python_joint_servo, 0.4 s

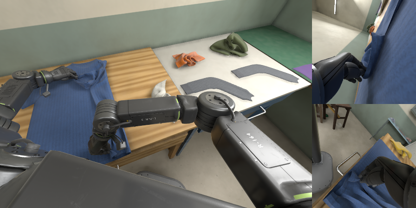R joints 71 -17 -94 97 -99 68 160, 197 228 162, 11 -13 -98, -66 73 -17, 0, tips 10 37 105, 18 43 106, 2 45 106, -11 38 102, -23 40 92. L joints 16 68 -14 51 141 -56 -115, 514 598 162, 60 2 -80, -59 69 -42, 0, tips 11 -49 101, 19 -39 104, 3 -41 106, -11 -38 102, -23 -40 92. Torso joints 660. Base. Head 14 54. Camera 123 22 639, 56 14 -82, 25 -97 0
right.servo_j([1.239, -0.297, -1.641, 1.685, -1.730, 1.187, 2.799])
right.gripper.move(0.000)
right.move_thumb(0.010, 0.037, 0.105)
right.move_index(0.018, 0.043, 0.106)
right.move_middle(0.002, 0.045, 0.106)
right.move_ring(-0.011, 0.038, 0.102)
right.move_little(-0.023, 0.040, 0.092)
left.servo_j([0.281, 1.192, -0.237, 0.882, 2.463, -0.984, -2.009])
left.gripper.move(0.000)
left.move_thumb(0.011, -0.049, 0.101)
left.move_index(0.019, -0.039, 0.104)
left.move_middle(0.003, -0.041, 0.106)
left.move_ring(-0.011, -0.038, 0.102)
left.move_little(-0.023, -0.040, 0.092)
torso.move(0.660)
base.move(0.000, 0.000, 0.000)
head.move(0.251, 0.951)

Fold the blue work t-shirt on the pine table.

right.servo_j([1.214, -0.302, -1.637, 1.671, -1.734, 1.154, 2.781])
right.move_thumb(0.018, 0.071, 0.085)
right.move_index(0.016, 0.023, 0.095)
right.move_middle(0.004, 0.034, 0.100)
left.servo_j([0.289, 1.190, -0.239, 0.870, 2.460, -0.992, -2.013])
left.move_thumb(0.017, -0.073, 0.085)
left.move_index(0.015, -0.021, 0.095)
left.move_middle(0.004, -0.029, 0.100)
